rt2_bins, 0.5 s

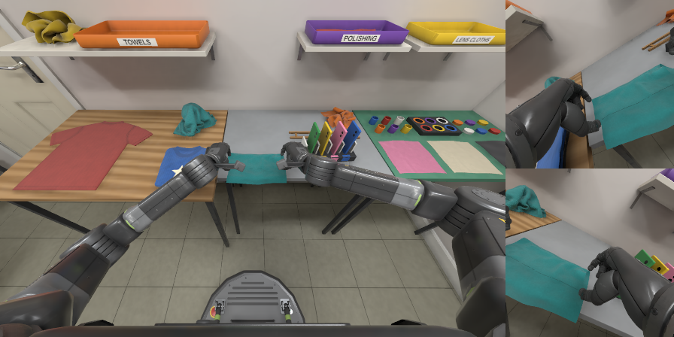R 546 -121 71, 33 24 -91, 94 0 34, 27, tips 15 18 124, 15 76 126, 6 44 74, -10 40 66, -21 39 60. L 542 93 72, 34 -15 -93, -94 0 -35, 28, tips 15 -18 124, 15 -76 126, 6 -44 74, -10 -41 66, -22 -39 59. Base. Head 0 47. Camera 105 -1 564, 63 0 -78, 0 -100 0

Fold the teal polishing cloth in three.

0 84 125 116 132 65 129 182 128 128 128 128 128 128 128 128 128 128 128 128 128 128 128 88 130 116 130 64 129 181 128 128 128 128 128 128 128 128 128 128 128 128 128 128 128 128 128 128 128 128
